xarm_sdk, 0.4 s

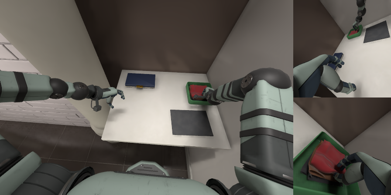R 624 -355 41, 23 -5 -97, 91 -35 24, 16, tips 13 25 104, 20 54 105, 5 53 105, -8 34 55. L 439 186 175, -3 -20 -98, -80 59 -9, 60, tips 13 -3 104, 20 -76 106, 5 -75 105, -8 -34 56. Base. Head 5 54. Camera 128 6 672, 58 5 -81, 8 -100 0
right.set_servo_cartesian([624.2, -354.7, 41.0, 166.3, -2.3, 69.3])
right.set_gripper_position(168)
right.move_thumb(12.9, 25.0, 104.1)
right.move_index(19.9, 53.5, 105.2)
right.move_middle(5.2, 53.5, 105.2)
right.move_ring(-8.1, 34.0, 55.4)
left.set_servo_cartesian([439.4, 186.4, 175.0, -174.6, -10.2, -127.2])
left.set_gripper_position(633)
left.move_thumb(12.6, -2.9, 104.4)
left.move_index(19.6, -75.8, 105.7)
left.move_middle(5.2, -75.4, 105.4)
left.move_ring(-8.4, -33.7, 55.5)
base.move(0.0, 0.0, 0.0)
head.move(4.6, 54.4)

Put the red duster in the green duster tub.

right.set_servo_cartesian([620.1, -353.5, 41.1, 168.5, -2.3, 69.6])
right.set_gripper_position(172)
right.move_thumb(13.4, 24.2, 104.2)
right.move_index(20.0, 53.4, 105.2)
right.move_middle(5.1, 53.4, 105.2)
right.move_ring(-8.2, 34.0, 55.3)
left.set_gripper_position(635)
left.move_thumb(12.6, -3.1, 104.4)
left.move_index(19.5, -76.0, 105.7)
left.move_ring(-8.4, -33.7, 55.6)
base.move(0.0, 0.2, 0.0)
